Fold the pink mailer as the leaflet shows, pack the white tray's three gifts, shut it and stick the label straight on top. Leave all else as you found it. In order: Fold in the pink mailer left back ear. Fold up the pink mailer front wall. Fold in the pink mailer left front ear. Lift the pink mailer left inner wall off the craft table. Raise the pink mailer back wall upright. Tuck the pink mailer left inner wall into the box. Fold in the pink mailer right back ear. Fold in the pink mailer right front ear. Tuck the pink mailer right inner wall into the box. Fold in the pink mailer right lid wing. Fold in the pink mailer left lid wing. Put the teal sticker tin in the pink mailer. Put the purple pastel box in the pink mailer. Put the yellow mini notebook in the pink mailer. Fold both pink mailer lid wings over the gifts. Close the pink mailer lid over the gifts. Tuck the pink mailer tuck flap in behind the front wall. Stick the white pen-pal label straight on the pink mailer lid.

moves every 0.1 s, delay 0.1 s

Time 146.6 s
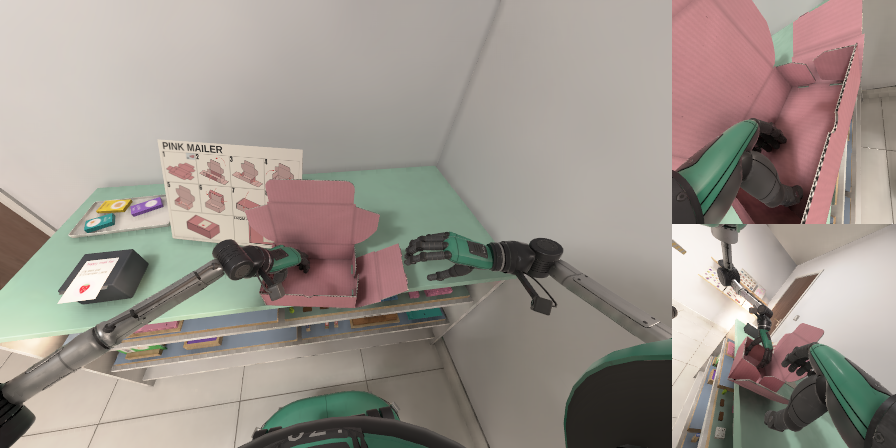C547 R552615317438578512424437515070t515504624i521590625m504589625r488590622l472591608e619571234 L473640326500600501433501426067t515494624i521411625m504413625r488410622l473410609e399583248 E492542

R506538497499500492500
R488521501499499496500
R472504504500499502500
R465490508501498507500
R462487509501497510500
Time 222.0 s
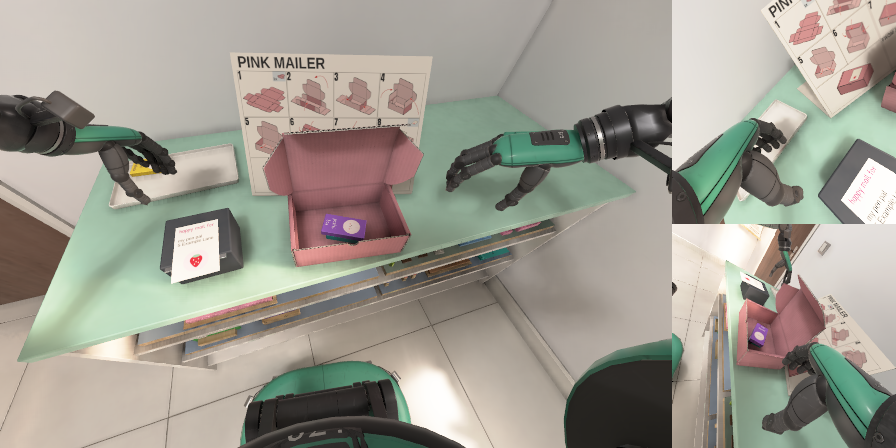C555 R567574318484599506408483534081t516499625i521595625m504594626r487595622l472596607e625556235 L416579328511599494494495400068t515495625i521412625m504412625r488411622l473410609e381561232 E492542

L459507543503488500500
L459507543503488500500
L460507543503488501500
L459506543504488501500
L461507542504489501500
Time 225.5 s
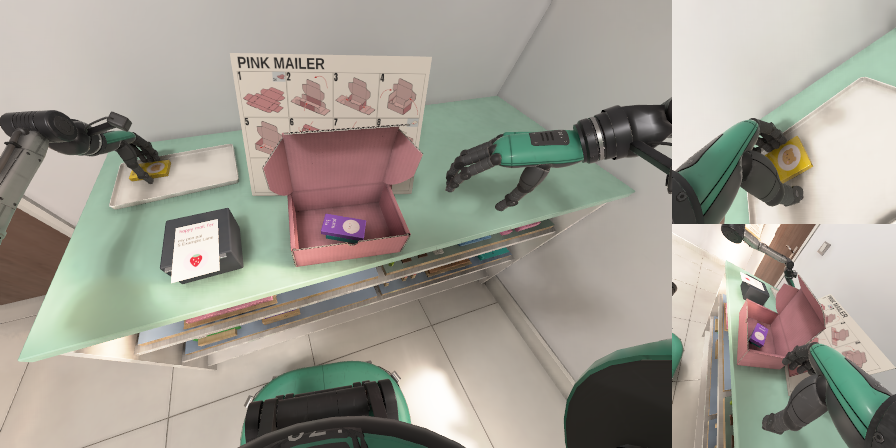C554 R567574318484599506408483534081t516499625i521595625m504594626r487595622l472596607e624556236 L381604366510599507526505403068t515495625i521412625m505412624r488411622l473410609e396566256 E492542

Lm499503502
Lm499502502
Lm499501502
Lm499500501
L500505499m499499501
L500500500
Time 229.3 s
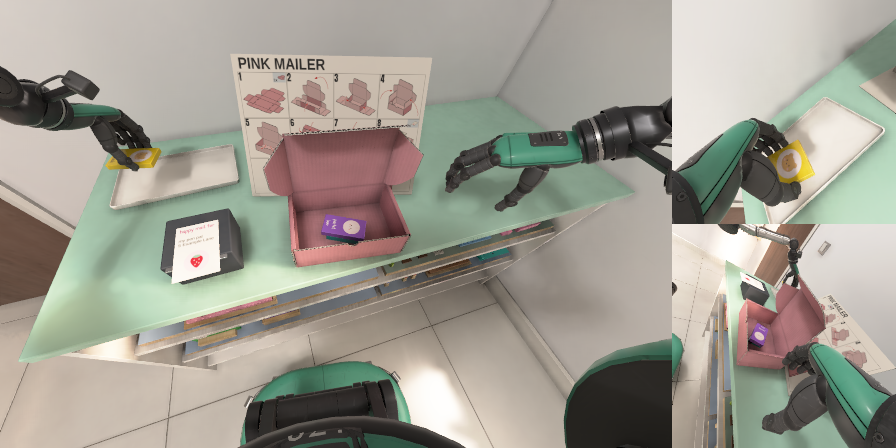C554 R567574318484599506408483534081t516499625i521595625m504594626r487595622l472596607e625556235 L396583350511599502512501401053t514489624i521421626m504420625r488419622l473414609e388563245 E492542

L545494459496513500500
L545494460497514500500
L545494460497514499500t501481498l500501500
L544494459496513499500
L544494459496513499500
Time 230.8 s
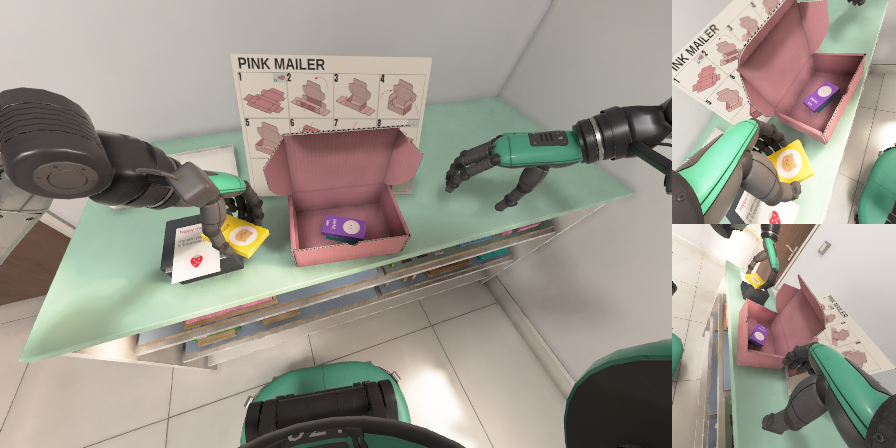C554 R567574318484599506408483534081t516499625i521595625m504594626r487595622l472596607e625556236 L468579299506598483465486408053t515488624i521421626m504420625r488419622l473417609e393571246 E492542

L558501509505493498500
L556501514506494498500
L555501520507495498500
L553501524507495497500
L549504526507496497500
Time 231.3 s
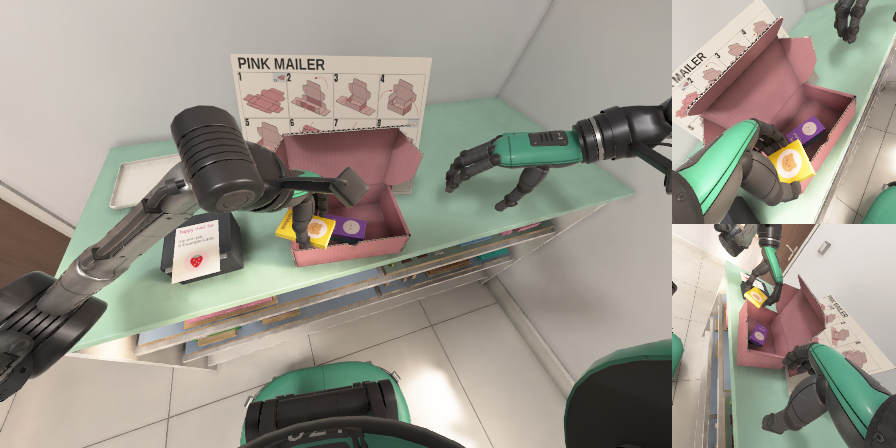C554 R567574318484599506408483534081t516499625i521595625m504594626r487595622l472596607e625556236 L497580304509599492474494404053t515488624i521421626m504420625r488419622l473417609e415575265 E492542

L534514530505497498500e524499513
L518525532504498499500e510501504
L504535526e498507494
L499539517e494510488
L497534508
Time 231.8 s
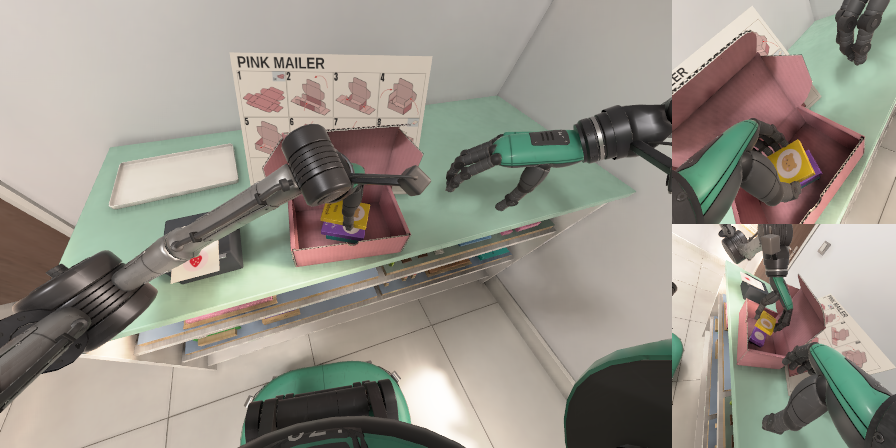C555 R567574318484599506408483534081t516499625i521595625m504594626r487595622l472596607e624556235 L512589318512599499479502402053t515488624i521421626m504420625r488419622l473417609e426576270 E492542

L497525503
L498513500
L499505500
hold
hold
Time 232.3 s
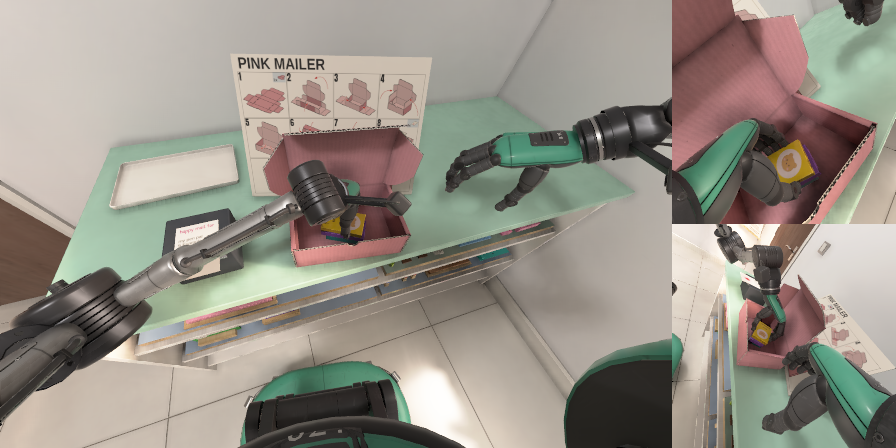C554 R567574318484599506408483534081t516499625i521595625m504594626r487595622l472596607e625556236 L512599321512599500479503402053t515489624i521421626m504420625r488419622l473417609e424579266 E492542

L499501499t500491500i499505500m500503500r500501500
L498500499t500499500i500500501m500501500r500500501
Lt500501500i500499500m500499500r500499500l500499500
Lt500501500i500499500m500498500r500498500l500498500
Lt500502500i500498500m500498500r500497499l500497500
L499497499t500503500i500497500m500497500r500497500
L500482497t500504500i500494499m500495500r500495500l500496500
L501466494
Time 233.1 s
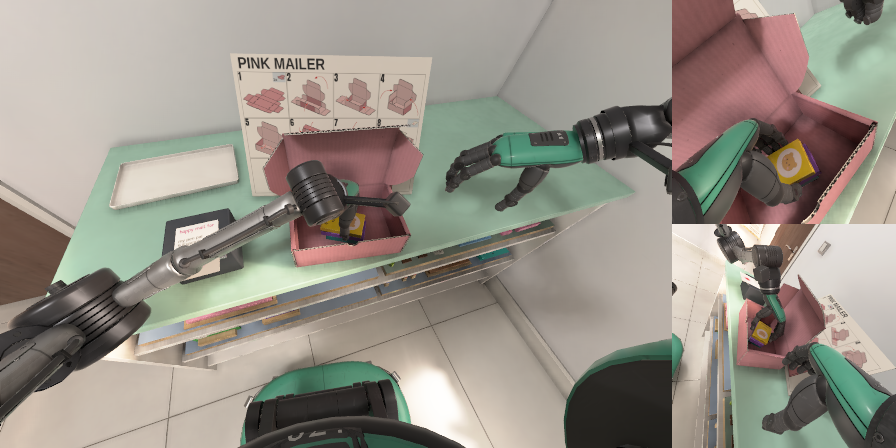C554 R567574318484599506408483534081t516499625i521595625m504594626r487595622l472596607e625556235 L511599320512599500479502402060t515492625i521417626m504417625r487416622l473414609e424579266 E492542

L503458484t500501500l500498500
L502461474
L490471470498502501500
L475481471495505502500e481496496
L461490474493507502500e468497488
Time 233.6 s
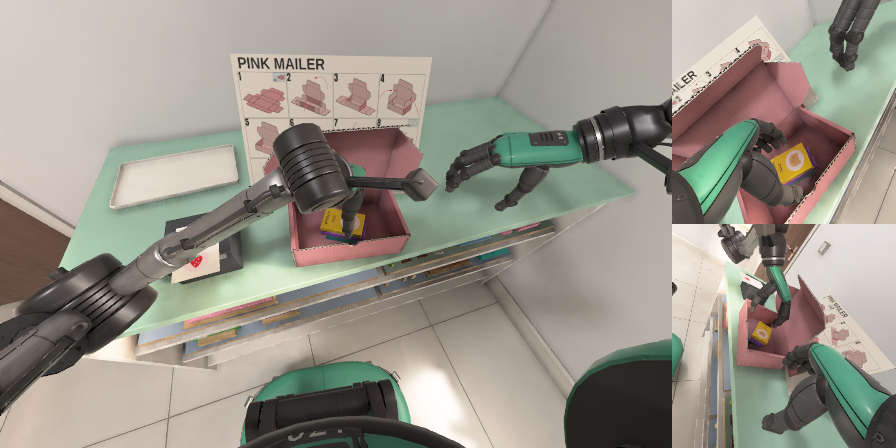C554 R567574318484599506408483534081t516499625i521595625m504594626r487595622l472596607e624556235 L511582311512599500478502403067t515494625i521412625m504413625r487412622l473410609e425576270 E492542

L454494476492508502500
L450496478493509502500
L449495481495512502500
L448493485498515501500
L446491490500518500500
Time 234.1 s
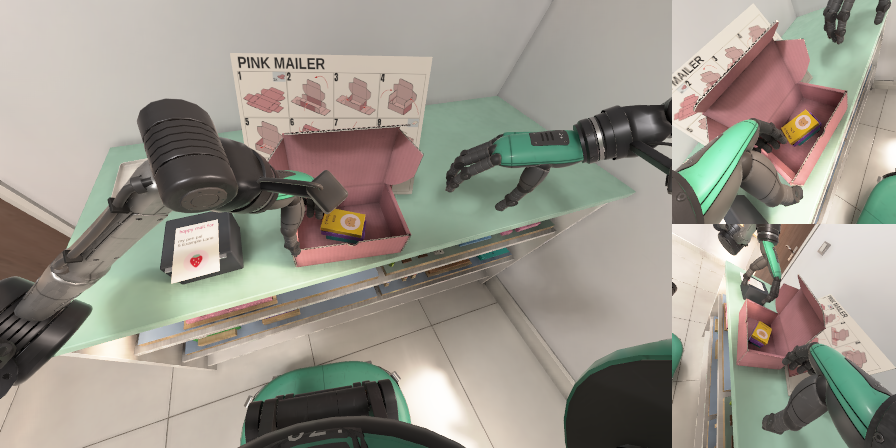C555 R567574318484599506408483534081t516499625i521595625m504594626r487595622l472596607e624556235 L489578299508599488464492407067t515494625i521412625m504413625r487412622l473410609e407574259 E492542

L446489496501518497500
L446488502502517493500
L447487510503513488500
L451487515503510486500
L468491512502505489500
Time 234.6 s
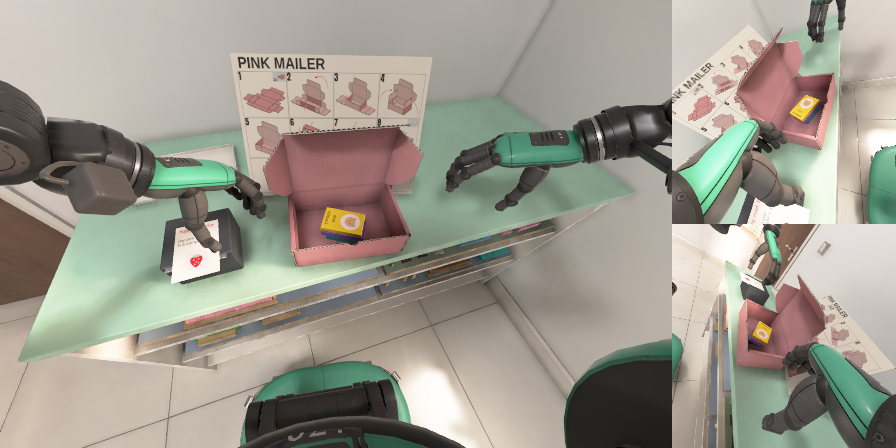C554 R567574318484599506408483534081t516499625i521595625m504594626r487595622l472596607e625556235 L462573299514598488439499421067t515494625i521412625m504413625r487412622l473410609e386568236 E492542

L487496506501502495500
hold
hold
L500500499
hold
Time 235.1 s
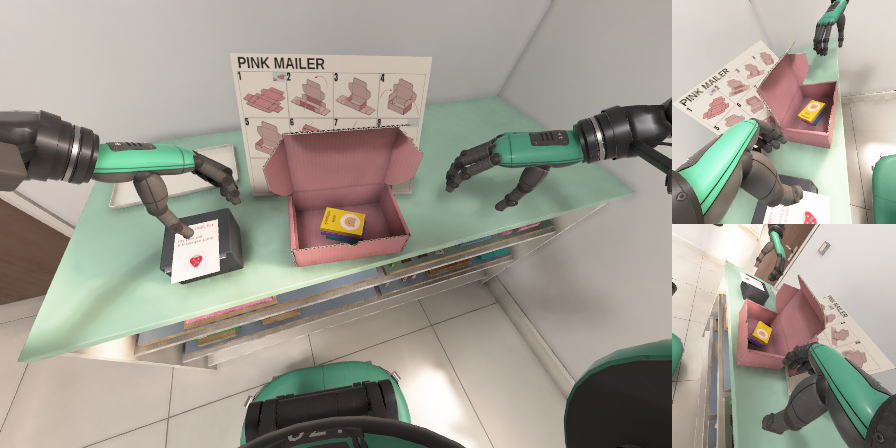C555 R567574318484599506408483534081t516499625i521595625m504594626r487595622l472596607e624556235 L455570302523597490436507424067t515494625i521412625m504413625r487412622l473410609e384566230 E492542

hold
hold
hold
L500501500
hold
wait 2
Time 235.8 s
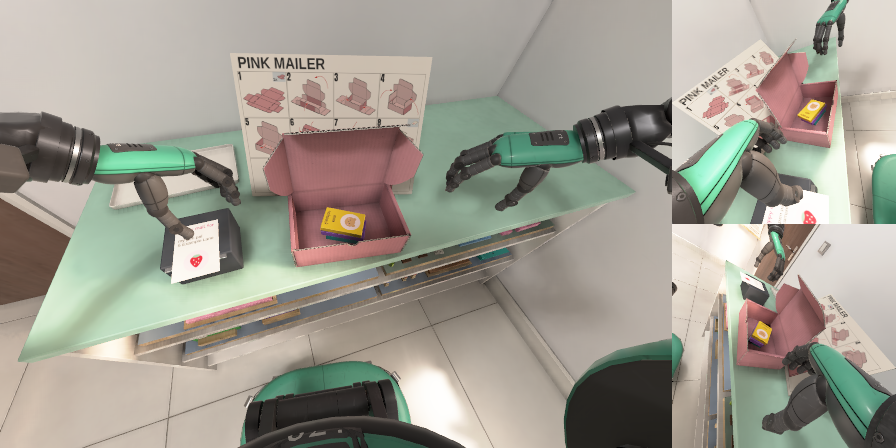C555 R567574318484599506408483534081t516499625i521595625m504594626r487595622l472596607e625556235 L455571302523597490436507424067t515494625i521412625m504413625r487412622l473410609e384566230 E492542

R500500500
L501500500
R500501500e500496499 Le501497498
Re500492498 L500501500e502494495
Re500488497 Le502491493
Re500487496 Le502490492
Re500485496 Le503488491
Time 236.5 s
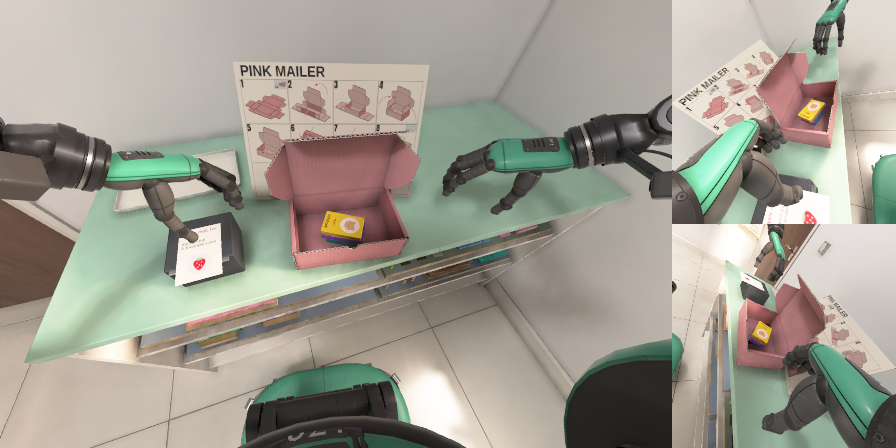C554 R566577319484599506408483534081t516499625i521595625m504594626r487595622l472596607e624557236 L454574303523597490436507424067t515494625i521412625m504413625r487412622l473410609e384568229 E492542

Re500483496 Le504486490
R500501500e500481496 Le504485490
Re500480496 L500501499e504484489
Re500479496 Le504483489
Re500479497 Le505482490
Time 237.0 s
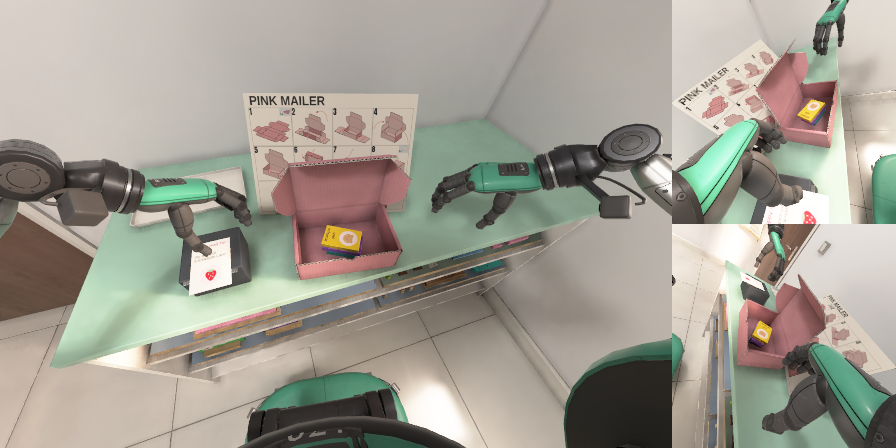C551 R566588324484599506408483534081t516499625i521595625m504594626r487595622l472596607e624558239 L454584308523597490436507424067t515494625i521412625m504413625r487412622l473410609e385571229 E492542

R500500500e499479497 Le505483491
Re499480498 Le505483491
Re498481498 Le505483492
R501500500e498483498 Le505483492
Re497484498 Le505483493
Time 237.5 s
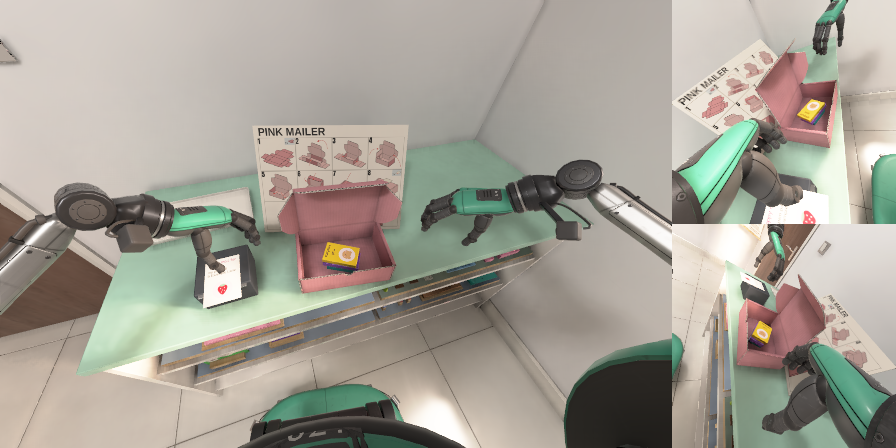C548 R565601329484599506407483534081t516499625i521595625m504594626r487595622l472596607e623561243 L453597313523597490436507423067t515494624i521412625m504413625r487412622l473410609e387576229 E492542

Re497485499 Le505483493
R500499500e496486499 Le505483494
Re495487499 Le505483494
Re495488499 L500499500e506483494
Re495489499 Le505485495
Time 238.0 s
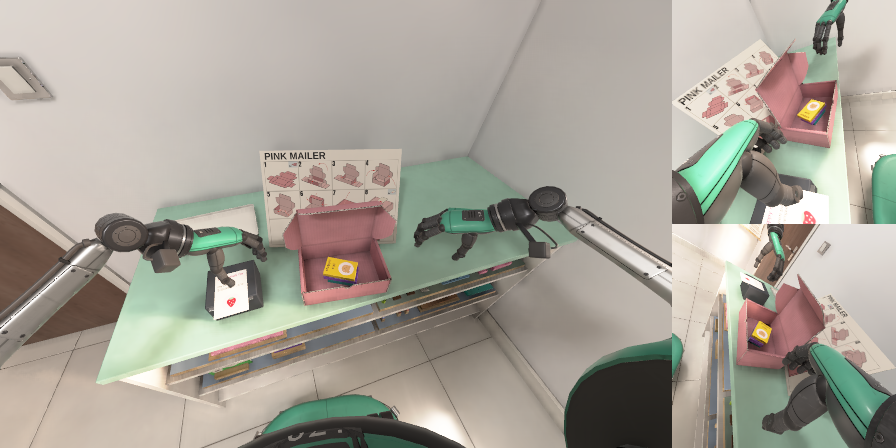C546 R564613333484599506407483534081t516499625i521595625m504594626r487595622l472596607e621566247 L452610317523597490436507423067t515494625i521412625m504413625r487412622l473410609e388580230 E492542

R500500500e496492499 L499499500e504488497
R500499501e497495500 L500500499e503492498
Re498496500 Le502495499
hold
hold
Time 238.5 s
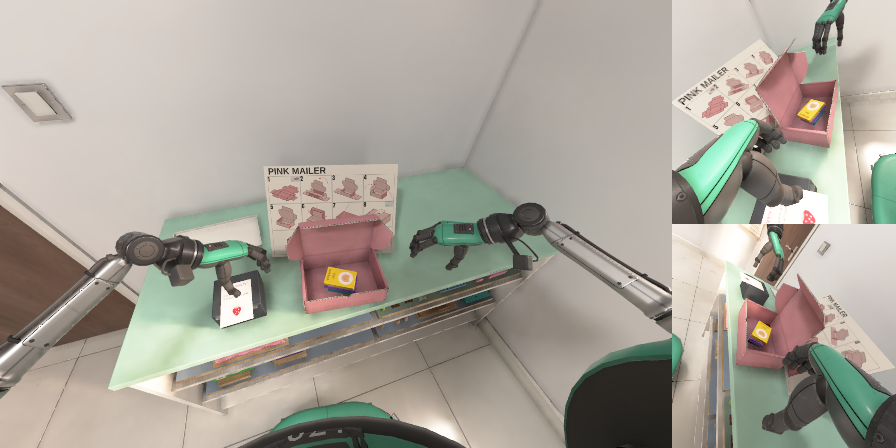C545 R564621336484599506407483534081t516499625i521595625m504594626r487595622l472596607e618570249 L452618319523597490436507423067t515494625i521412625m504413625r487412622l473410609e390582231 E492542

hold
hold
hold
R499498502499501501500i500498501 L500498502i500501500m500501500l500499500
R493494514495502504500t499506500i500492501m500494500r500494500l500495502 L502494515500500497500t500494500i500507500m500506500r500506500l500505500
R486489528490504507500t499511500i500488500m500489500r500488500l500489502 L505491529500500494500t500488500i500512500m500512500r500512500l500511500
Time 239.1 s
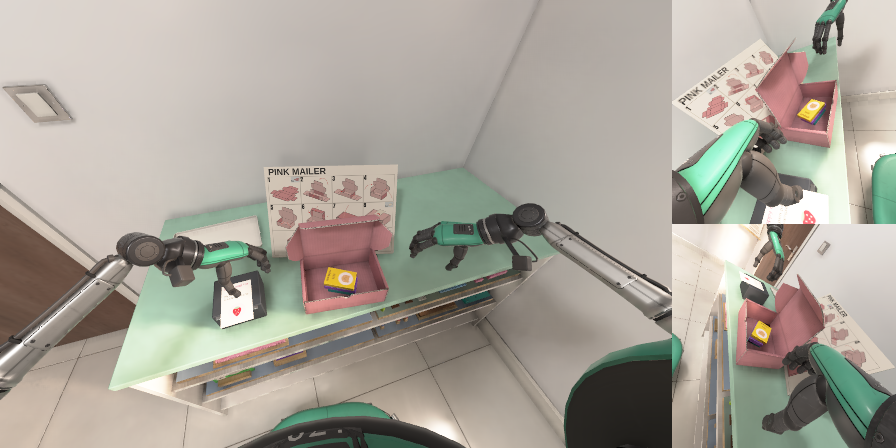C545 R564621336484599506408483534080t516499625i521594625m504594626r487595622l472596607e618570249 L452618320523597490436507423066t515494624i521412625m504413625r487412622l473410609e390582231 E492542

R482485539487505508500t500511500m500489500r500488500l500489502 L506489538500500492500t500489500i500513500m500512500r500512500
R481485540487506509500t500511500i500491500m500488500r500488500l500490500 L506490539500500491500t500490500i500505500m500505500r500505500l499505498
R480485539487506509500t500510500i500489500m500488500r500489500l500490500 L506489539500500491500t500497500i500504500m500504500r500504500
R480485537488506509500t500510500i500495500m500494500r500495500l500495500 L507488537501500492500t500497500l500503500
R479486535488505508500t500503500i500495500m500495500r500496500l500496500 L509489535501500492500t500498500i500503500
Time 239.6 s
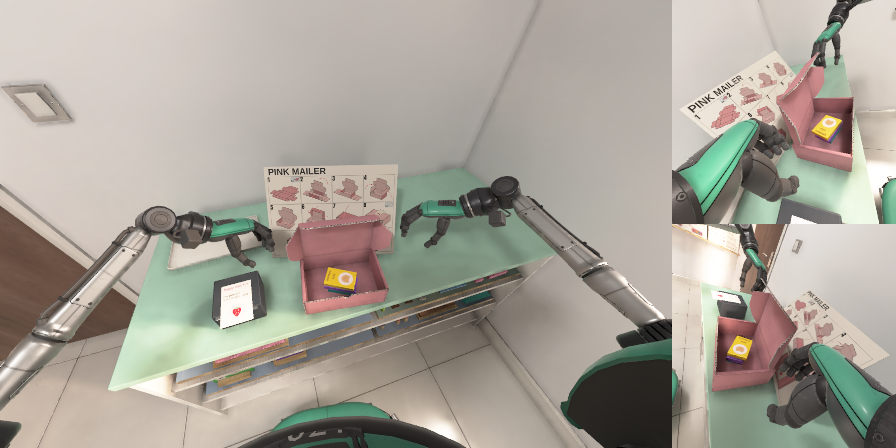C545 R555615352470595487414479546048t515515625i521578626m504577626r487577622l473579609e606576268 L455613336535593489437515423040t515480625i521426625m504425625r487424622l472422609e398585245 E492542

R478489531489505507500t500503500 L512492533501499493500t501489498i500506499m500504499
R473494521492504505500t500502499i500497499m500498499 L519497527500499495500t500499500i500500501m500501500
R468500511496503503500t501510498i500494499m500497499 L526501520500499497500i500498500m500499500
R465504502498502502500t500501500i500499500m500500499 L532504514500499498500
R466505498499502501500i500501500m500501500 L533505510500498499500i500499500
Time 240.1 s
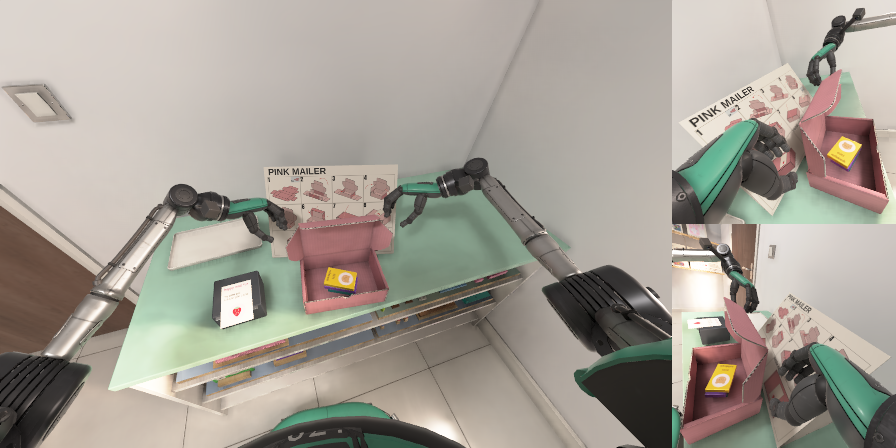C545 R541611365459587474419478555034t515523624i521571625m504572625r487573622l473575609e592576284 L464610351545589489439521423033t515477624i521429626m504429625r487427622l473425609e408585258 E492542

R477503498 L522504505
L509501502
R499500500
R500500499
hold
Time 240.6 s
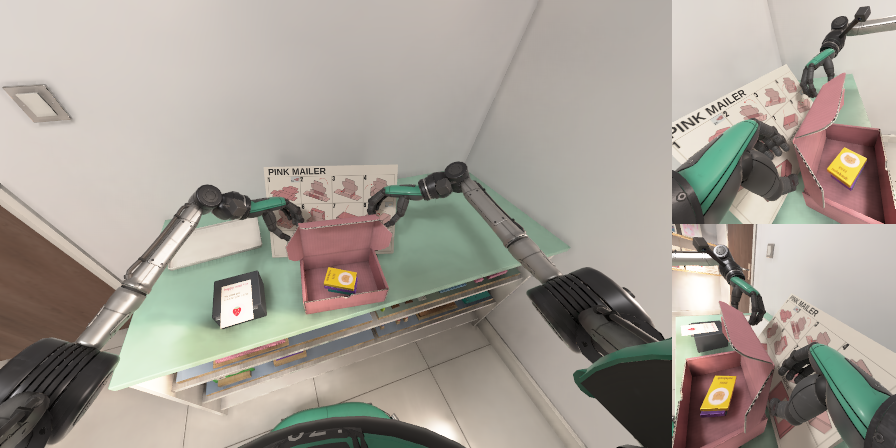C545 R532613364458587474421478557036t515521624i521572625m504572625r487573622l473575609e589579284 L473612354546588490441521422036t515478625i521427626m504427625r487427622l473425609e413586262 E492542

hold
hold
R501499501
hold
hold
hold
